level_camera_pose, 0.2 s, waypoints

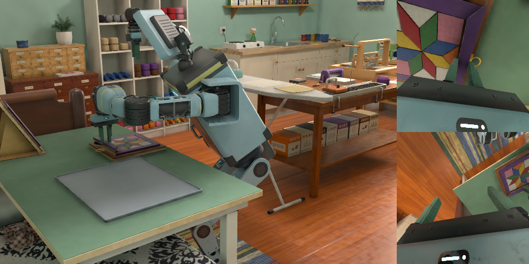R -328 259 2296, 0 100 0, 29 0 -96, 110. L -415 574 1839, 0 100 -1, -80 -1 -60, 23. Base. Camera 1455, 0 28 96, 100 1 0
R418565824500600500529500404110 L396644710500600499420499440023 B500500500

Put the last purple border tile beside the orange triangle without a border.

L396643710499600500420499440021
